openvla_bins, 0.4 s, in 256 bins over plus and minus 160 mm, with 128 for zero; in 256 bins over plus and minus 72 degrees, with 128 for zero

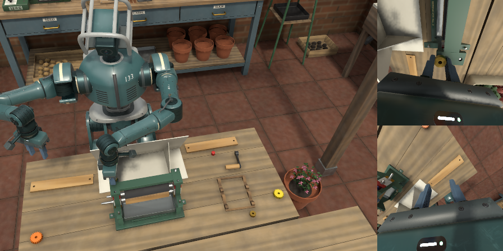R -581 109 1313, -5 69 73, -96 -25 16, 46. L -297 209 1337, -6 68 73, 6 73 -68, 26. Base. Camera 1372, 5 -69 -73

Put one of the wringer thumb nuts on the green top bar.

128 128 128 128 128 128 106 128 128 128 123 184 187 54 128 128 128
